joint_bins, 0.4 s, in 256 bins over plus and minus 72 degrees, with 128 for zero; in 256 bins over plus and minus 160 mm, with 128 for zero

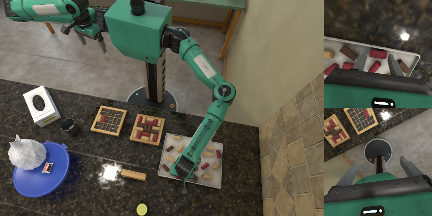R joints 122 34 -75 119 -49 103 -80, 355 -98 435, 0 0 -100, -10 -99 0, 110. L joints 87 52 -103 67 94 -74 25, 692 487 35, 2 0 -100, 18 -98 0, 53. Torso joints 712. Base. Camera 886 453 1049, -47 -17 -87, -36 93 0

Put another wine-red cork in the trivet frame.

128 128 128 128 128 128 128 255 127 128 128 128 128 129 128 123 128 128 128 128
